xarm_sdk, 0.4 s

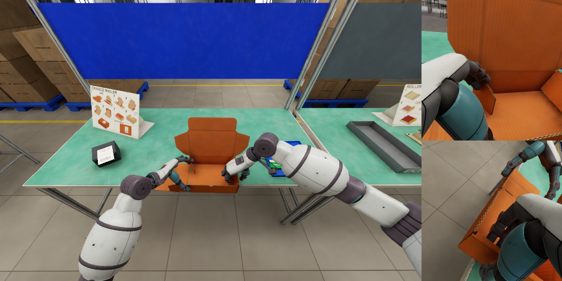R 534 -127 58, 6 -10 -99, -5 99 -10, 37, tips 21 30 153, 30 88 155, 6 86 155. L 550 109 68, 9 -67 -74, -99 0 -12, 119, tips 22 15 150, 32 -136 149, 6 -135 151. Base. Head 0 45. Camera 171 0 691, 71 0 -71, 0 -100 0
right.set_servo_cartesian([534.0, -127.2, 57.8, -174.2, 3.3, -176.7])
right.set_gripper_position(265)
right.move_thumb(21.2, 29.8, 153.2)
right.move_index(30.1, 88.4, 155.1)
right.move_middle(5.7, 86.1, 155.1)
left.set_servo_cartesian([550.2, 109.3, 68.0, -171.0, -41.7, -96.1])
left.set_gripper_position(850)
left.move_thumb(22.1, 15.5, 149.9)
left.move_index(31.8, -136.1, 149.2)
left.move_middle(5.5, -135.1, 151.2)
base.move(0.0, 0.0, 0.0)
head.move(-0.1, 45.0)

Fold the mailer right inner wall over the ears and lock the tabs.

right.set_servo_cartesian([549.2, -142.9, 115.8, -177.8, 1.8, -181.3])
right.set_gripper_position(251)
right.move_thumb(21.8, 29.3, 153.2)
right.move_index(30.1, 84.8, 154.2)
right.move_middle(5.8, 86.1, 154.1)
left.set_servo_cartesian([550.5, 109.1, 65.0, -172.1, -41.8, -95.4])
left.move_thumb(21.2, 12.7, 150.8)
left.move_index(29.8, -133.6, 150.7)
left.move_middle(5.5, -134.1, 151.2)
base.move(0.1, 0.0, 0.0)
